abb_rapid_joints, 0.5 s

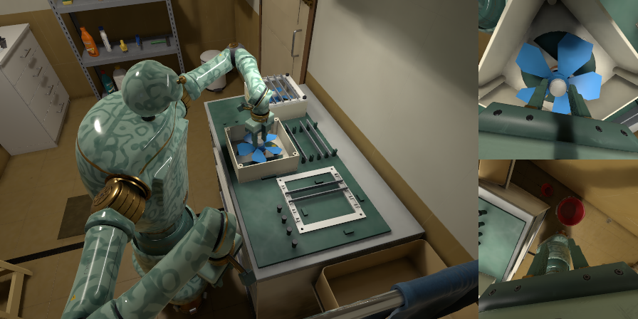R joints 134 77 -99 127 154 -128 121, 390 -340 995, 0 0 -100, -41 -91 0, 38. L joints 123 54 -104 126 131 -102 62, 428 218 917, 0 0 -100, 65 76 0, 40. Torso joints 211. Base. Camera 488 -575 1659, -12 67 -73, 99 14 -4
T_ROB_R: MoveAbsJ [134.1,77.4,-98.5,127.3,153.6,-128.4,121.3], vmax, fine, tool0;
T_ROB_R: g_MoveTo 37.8;
T_ROB_L: MoveAbsJ [122.7,54.2,-103.9,126.4,131.2,-102.3,62.0], vmax, fine, tool0;
T_ROB_L: g_MoveTo 39.5;
Set_torso [211.1];
Set_base [0.0,0.0,0.0];

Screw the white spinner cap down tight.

T_ROB_L: MoveAbsJ [132.4,52.2,-115.2,126.2,130.9,-94.1,121.8], vmax, fine, tool0;
